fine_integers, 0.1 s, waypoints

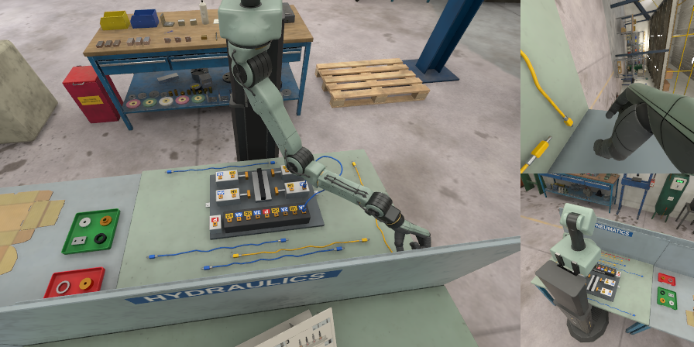R 567 628 117, 69 19 -70, -24 97 3, 32, tips 20 20 149, 20 92 150, 8 52 90, -14 48 79. Base. Camera 920 79 1033, -62 -4 -79, -5 100 -1
56722,62774,11741,-2720,23323,1551,3249,1953,2043,14863,1959,9181,15013,792,5223,8952,-1378,4844,7936,0,0,0

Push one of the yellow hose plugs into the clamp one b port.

56871,63193,8698,-2925,22865,1860,3249,1960,2048,14865,1912,9137,15019,795,5209,9009,-1381,4810,7894,110,0,8
